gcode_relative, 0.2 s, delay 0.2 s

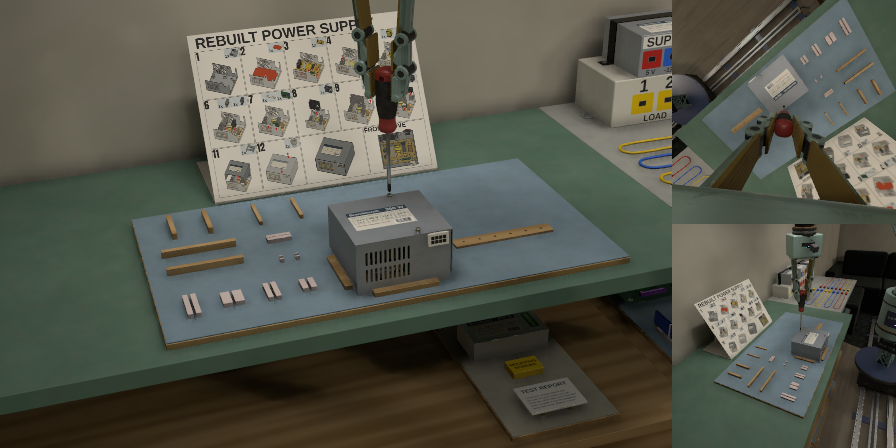R 944 -207 289, -2 -2 -100, 90 -43 -1, 30. Base. Camera 914 1263 816, 7 -89 -46, -100 -6 -3

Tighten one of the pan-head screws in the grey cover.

G91 G1 X-1.7 Y0.9 Z-1.7 A0.0 B0.0 C15.1 S21.1
